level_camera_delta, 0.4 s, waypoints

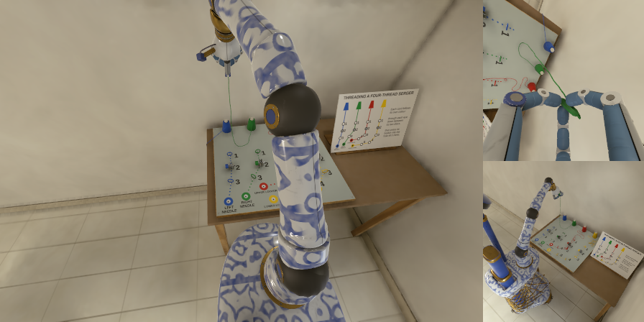R -53 285 672, -6 84 54, -8 -55 83, 10, tips 0 -12 132, 11 6 132, -12 6 132. Base. Head -6 51. Camera 1490, 0 78 62, 100 0 0

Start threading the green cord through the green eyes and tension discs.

R500478500500500500497t500500500i498500499m502500498 B500500500 E501500
